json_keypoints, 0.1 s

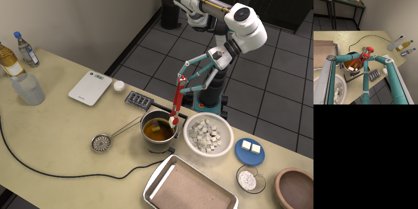R 688 -257 402, 37 -68 -63, -88 -48 0, 11, tips 0 -27 198, 4 2 198, -4 3 199. Base. Camera 1233 -253 1040, -57 -9 -82, -20 98 3
{"arm": {"points": [643.4, -175.0, 477.0, 701.9, -249.7, 401.9, 674.6, -264.5, 401.9], "thumb": [0.0, -26.9, 198.3], "index": [3.9, 2.1, 197.9], "middle": [-3.7, 2.5, 198.9]}, "base": [0.0, 0.0, 0.000]}

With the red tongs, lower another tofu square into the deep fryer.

{"arm": {"points": [643.2, -174.9, 477.6, 707.1, -246.6, 402.6, 669.0, -267.3, 402.4], "thumb": [0.0, -5.9, 192.3], "index": [-20.1, -11.9, 184.9], "middle": [22.3, -13.5, 183.9]}, "base": [0.0, -0.1, 0.000]}
